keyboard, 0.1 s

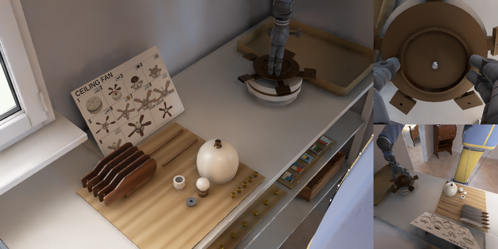R 353 1041 1559, 0 100 -2, -30 -2 -95, 118, tips 0 -73 177, 15 67 178, -15 67 178. Base. Camera 1996, -2 66 75, 100 3 0

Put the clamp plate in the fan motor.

> f4 x15
